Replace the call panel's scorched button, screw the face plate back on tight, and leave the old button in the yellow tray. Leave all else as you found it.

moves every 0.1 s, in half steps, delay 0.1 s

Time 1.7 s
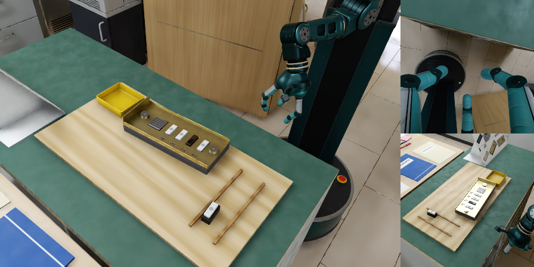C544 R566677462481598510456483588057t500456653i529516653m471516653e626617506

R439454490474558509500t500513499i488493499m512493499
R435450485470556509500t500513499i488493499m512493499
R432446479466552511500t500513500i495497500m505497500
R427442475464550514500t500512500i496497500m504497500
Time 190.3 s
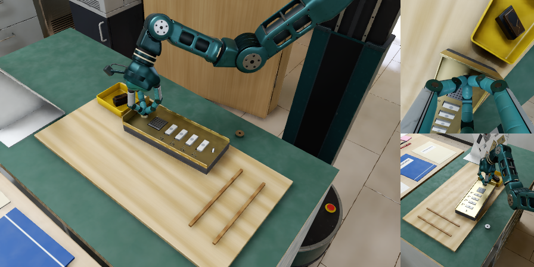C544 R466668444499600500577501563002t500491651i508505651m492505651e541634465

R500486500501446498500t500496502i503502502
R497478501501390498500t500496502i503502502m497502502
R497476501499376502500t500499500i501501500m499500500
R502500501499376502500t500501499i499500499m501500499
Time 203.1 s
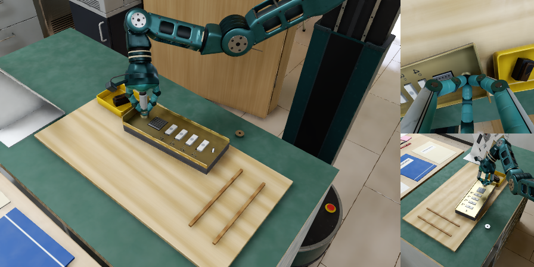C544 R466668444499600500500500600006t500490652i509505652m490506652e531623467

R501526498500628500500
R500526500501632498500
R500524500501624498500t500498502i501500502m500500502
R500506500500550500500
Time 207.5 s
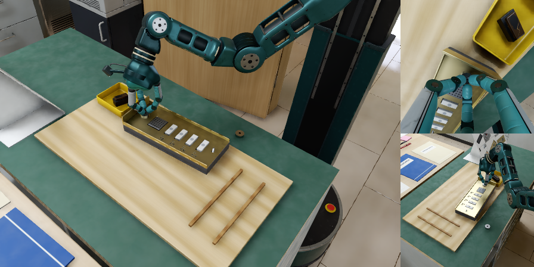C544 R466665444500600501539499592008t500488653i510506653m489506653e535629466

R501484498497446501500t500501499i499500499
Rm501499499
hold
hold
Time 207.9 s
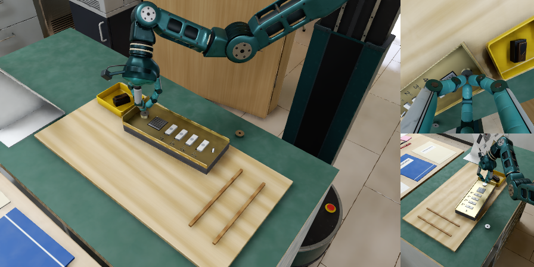C544 R466663444500600500516500599005t500489652i510505652m490506652e532625467

hold
R499522502502454501500
R500544500502416501500
R500544500500468500500
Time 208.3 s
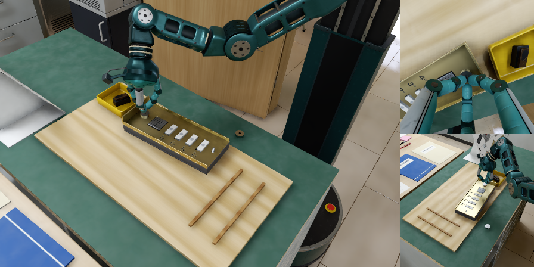C544 R466668445499600501488499599005t500489652i510505652m490506652e529620467

R500530500500558500500
R502526501500614500500
R503526499500628500500t500498502
R503526499499630497500t500497502i502501502m498501502
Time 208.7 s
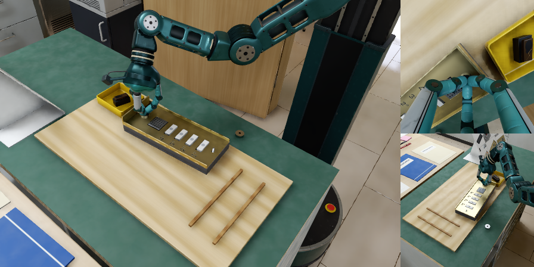C544 R466668444499600501544500590002t500491651i508505651m492505651e537630466

R500522500499620497500i503502502
R500506500501540498500m497502502
R500486500500446500500t500496502m497502502
R500476500500390500500t500496502i503502502m497502502
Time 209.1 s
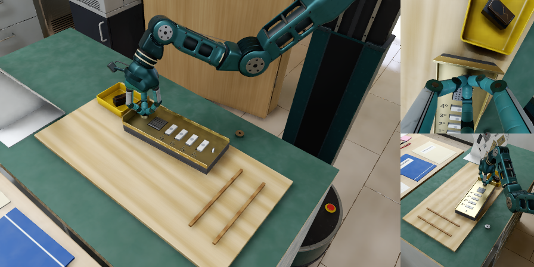C544 R466668444501600501568499573007t500488653i510506653m490506653e539633465

R497476501499376502500t500499501i501500501m499500501
R500500500500374500500t500501500i499500500m501500500
R501526498498382499500t500502499i499499499m501499499
R499536497498456499500
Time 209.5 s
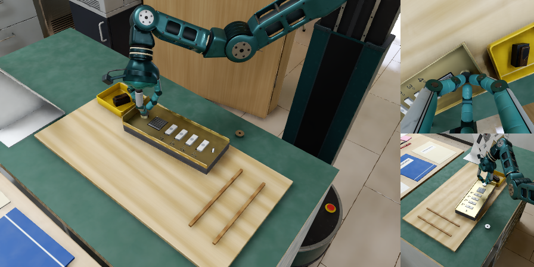C544 R466668445500600501489499599007t500488653i511506653m489506653e529621467

R498530499497552501500
R502528501500612500500
R502526501501628498500t500498501
R500526500501630498500
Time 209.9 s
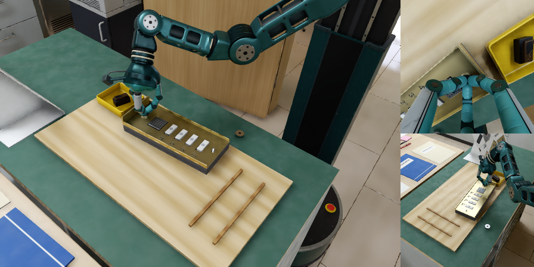C544 R466668444499600500542500591003t500490651i509505651m491505651e536630467

R500524500501624498500t500497502m498501502
R500508500500550500500i502501502
R500488500500456500500
R500478500500394500500t500496502i502501502m497502502
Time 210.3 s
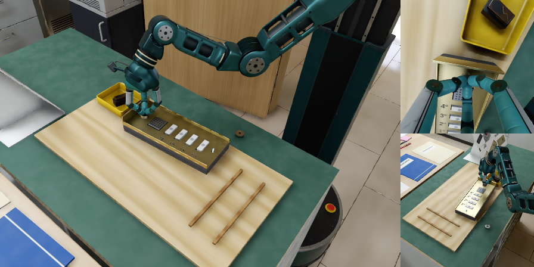C544 R467668444500600501570499572006t500489653i510506653m490506653e540633465

R497474501500376500500t500499501m499501501
R500496500500374500500t500501500i500500499m500500499
R500524500497380501500
R501538498497448501500t500501499i499500499
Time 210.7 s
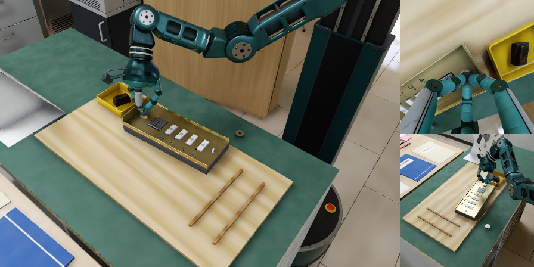C544 R466667445499600501490499600007t500488653i510506653m490506652e530621467

R498532499498542499500
R499528502501608498500
R502526501501628498500m500500501
R502526501501630498500t500497502
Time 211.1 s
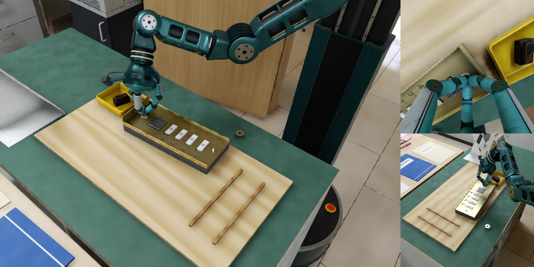C544 R466669444499600500540500591003t500491651i509505651m491505651e536629467

R502526501501626498500i501501502m499501502
R500510500500560500500t500496502
R500490500500464500500i502501502
R500478500501398498500t500496502m497502502
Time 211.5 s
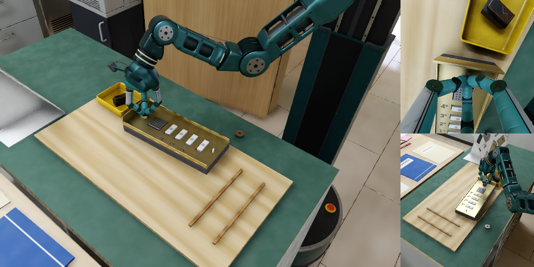C544 R467668444500600501571499570005t500488653i509505653m491505653e540633465

R497474501500376500500t500499501m499501501
R499494502499374502500t500501500i500500499m500500499
R500522500497378501500t500502499
R501536498497440501500
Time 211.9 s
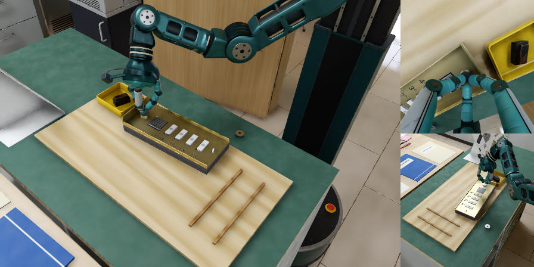C544 R466667445499600501492499600007t500488653i510506652m490506652e530621467

R499532497500534500500
R500528500501602498500
R502526501501626498500
R502526501501630498500t500497502m499501502
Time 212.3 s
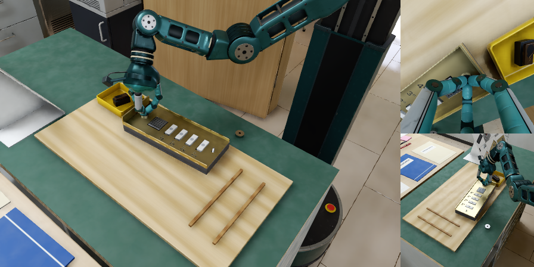C544 R466669444499600500538500592004t500491651i509505651m491505651e536629467

R502526501501630498500i501501502
R500512500500568500500
R500492500500472500500t500496502m498501502
R500480500501402498500t500496502
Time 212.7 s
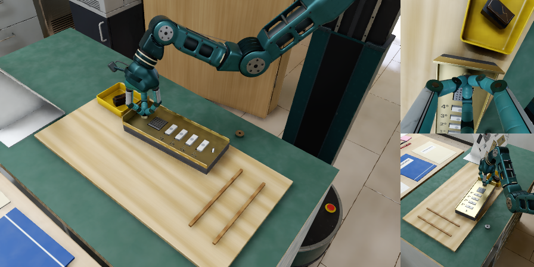C544 R467668444500600501573499569005t500489653i510505653m491505653e540634465

R497474501500376500500t500498501
R499492502499374502500t500501500m500500499
R500520500497376501500t500502499i500500499
R501536498498430499500
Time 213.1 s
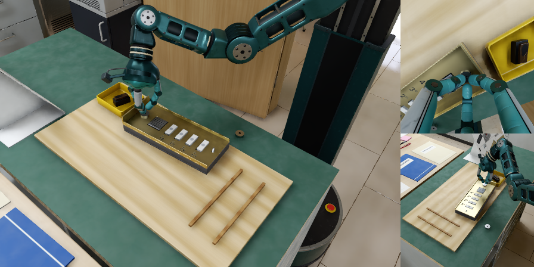C544 R466667445499600501494499600007t500488653i510506653m490506652e530622467

R499532497498524499500
R500528500500598500500
R502526501500626500500t500498501
R502526501501630498500m499501501
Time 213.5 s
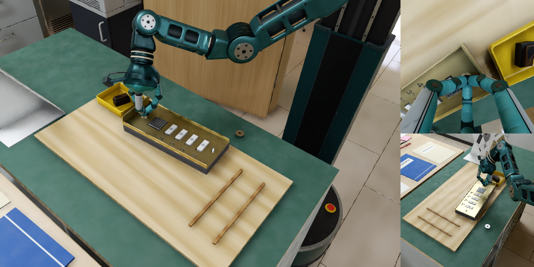C544 R466669444499600500536501593003t500490651i509505651m491505651e536629467

R502526501501630498500t500497502i501501502m499501502
R500514500501578498500m498501502
R500494500501482498500
R500480500501408498500t500496502i502501502
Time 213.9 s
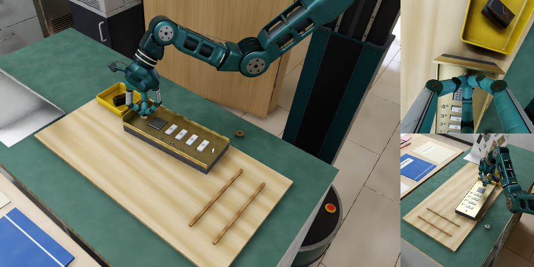C544 R467668444500600501574499568005t500489652i509505653m491505652e540634465

R497472501500378500500t500498501
R499474502499400502500t500501500i500500499
R500484500497446501500t500502499m500500499
hold
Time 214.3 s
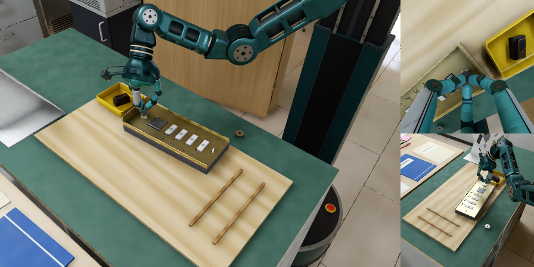C544 R466664445499600501517500599007t500488653i510506653m490506653e532625467

hold
hold
R500500500
R500504500500494500500
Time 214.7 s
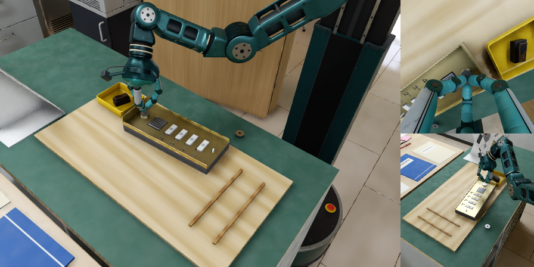C544 R466664444500600500516500599006t500489652i510506652m490506652e532625467

R501522498500454500500
R501540498500420500500
R501540498499472502500
R500530500500558500500
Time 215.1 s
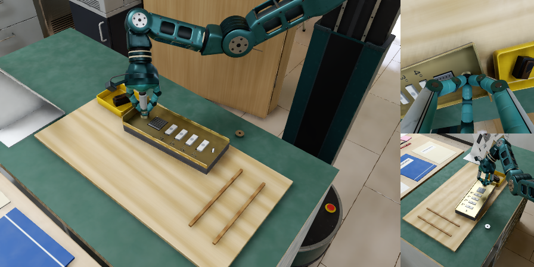C544 R466669444499600500486500599004t500491652i509505652m490506652e529620467

R502526501500614500500t500498501m500500501
R502526501499628497500i501501501
R502526501499630497500t500497502
R500524500501620498500i502501502m498501502
